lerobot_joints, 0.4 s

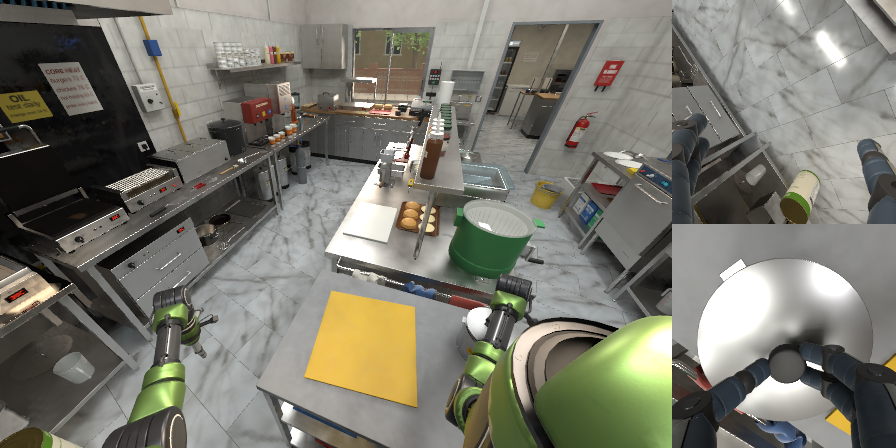R joints 61 22 84 -15 -70 -157, 340 -738 1034, 0 3 -100, -11 99 3, 23, tips 0 -19 144, 12 21 146, -12 20 146. L joints 0 37 56 0 -104 0, 727 220 1009, 48 0 -88, -88 0 -48, 126, tips 0 75 145, 12 -74 147, -12 -74 147. Torso joints 794. Base. Camera 115 -38 1816, 74 -31 -59, -39 -92 0
{"right_j1.pos": 61.0, "right_j2.pos": 22.2, "right_j3.pos": 83.8, "right_j4.pos": -14.6, "right_j5.pos": -70.3, "right_j6.pos": -156.9, "right_grip.pos": 18, "right_thumb_x.pos": 0.0, "right_thumb_y.pos": -19.0, "right_thumb_z.pos": 144.2, "right_index_x.pos": 11.5, "right_index_y.pos": 21.4, "right_index_z.pos": 146.4, "right_middle_x.pos": -11.5, "right_middle_y.pos": 20.0, "right_middle_z.pos": 146.0, "left_j1.pos": 0.1, "left_j2.pos": 36.9, "left_j3.pos": 56.2, "left_j4.pos": 0.0, "left_j5.pos": -104.5, "left_j6.pos": -0.1, "left_grip.pos": 100, "left_thumb_x.pos": 0.0, "left_thumb_y.pos": 75.2, "left_thumb_z.pos": 145.4, "left_index_x.pos": 11.5, "left_index_y.pos": -74.1, "left_index_z.pos": 146.5, "left_middle_x.pos": -11.5, "left_middle_y.pos": -74.1, "left_middle_z.pos": 146.5, "t1.pos": 794.2, "forward.pos": 0.0, "left.pos": 0.0, "turn_left.pos": 0.0}

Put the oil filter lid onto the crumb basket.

{"right_j1.pos": 61.2, "right_j2.pos": 22.2, "right_j3.pos": 83.7, "right_j4.pos": -14.6, "right_j5.pos": -70.1, "right_j6.pos": -157.0, "right_grip.pos": 6, "right_thumb_x.pos": 0.0, "right_thumb_y.pos": 3.3, "right_thumb_z.pos": 134.3, "right_index_x.pos": 11.5, "right_index_y.pos": 0.1, "right_index_z.pos": 138.5, "right_middle_x.pos": -11.5, "right_middle_y.pos": 1.6, "right_middle_z.pos": 139.0, "left_j1.pos": 0.1, "left_j2.pos": 36.9, "left_j3.pos": 56.3, "left_j4.pos": 0.0, "left_j5.pos": -104.5, "left_j6.pos": -0.1, "left_grip.pos": 100, "left_thumb_x.pos": 0.0, "left_thumb_y.pos": 75.2, "left_thumb_z.pos": 145.4, "left_index_x.pos": 11.5, "left_index_y.pos": -74.1, "left_index_z.pos": 146.5, "left_middle_x.pos": -11.5, "left_middle_y.pos": -74.1, "left_middle_z.pos": 146.5, "t1.pos": 794.3, "forward.pos": 0.1, "left.pos": 0.0, "turn_left.pos": 0.0}
